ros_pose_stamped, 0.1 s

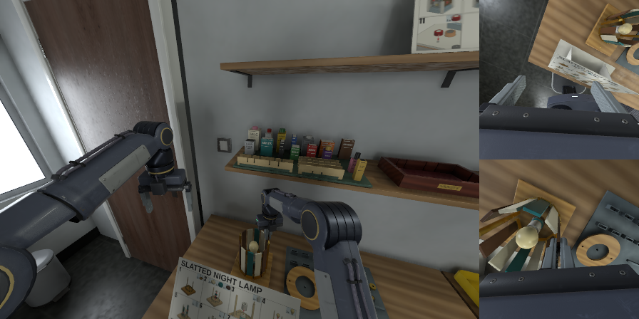R 586 -162 962, 0 0 -100, 15 -99 0, 4. L 457 186 1260, 0 0 -100, 0 -100 0, 110. Base. Camera 66 -4 1592, 91 -5 -41, -5 -100 0
right_pose: {position: {x: 0.5856, y: -0.1617, z: 0.9623}, orientation: {x: 0.997, y: 0.077, z: -0.001, w: 0.001}}
right_gripper: {position: 0.0040}
left_pose: {position: {x: 0.4568, y: 0.1859, z: 1.2601}, orientation: {x: 1.000, y: 0.000, z: -0.001, w: 0.000}}
left_gripper: {position: 0.1100}
base: {forward: 0.0000, left: 0.0000, turn_left: 0.000}

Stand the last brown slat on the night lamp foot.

right_pose: {position: {x: 0.5855, y: -0.1615, z: 0.9576}, orientation: {x: 0.997, y: 0.075, z: 0.002, w: 0.001}}
right_gripper: {position: 0.0000}
